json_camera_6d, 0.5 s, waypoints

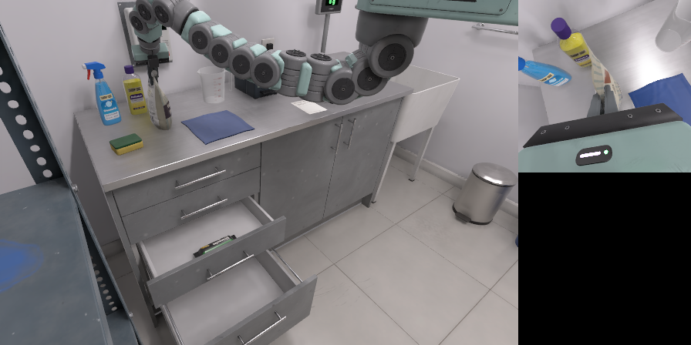R -394 -343 1098, -22 49 84, 89 -25 38, 4. Base. Camera 1457, 2 -81 -58
{"arm": {"position": [-0.394, -0.343, 1.098], "rotation": [-0.393, -0.836, 0.383, 0.893, -0.247, 0.376], "gripper": 0.004}, "base": [0.000, 0.000, 0.000]}

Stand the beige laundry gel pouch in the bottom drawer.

{"arm": {"position": [-0.406, -0.363, 1.031], "rotation": [-0.489, -0.804, 0.339, 0.831, -0.310, 0.462], "gripper": 0.000}, "base": [0.000, 0.000, 0.000]}
